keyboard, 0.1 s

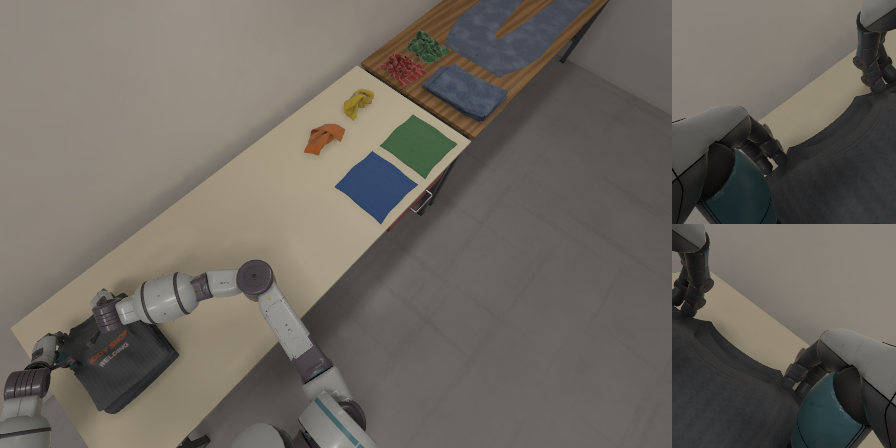R -769 1289 249, -2 100 2, -80 -3 60, 83, tips 21 6 154, 30 110 155, 5 110 154. L -898 1287 106, -2 100 2, 67 3 -74, 84, tips 21 -6 153, 30 -110 155, 5 -110 155. Base. Camera 2178, 2 90 43, 100 -2 0

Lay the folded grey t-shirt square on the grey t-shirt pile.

R> thumb 0 -1 -1
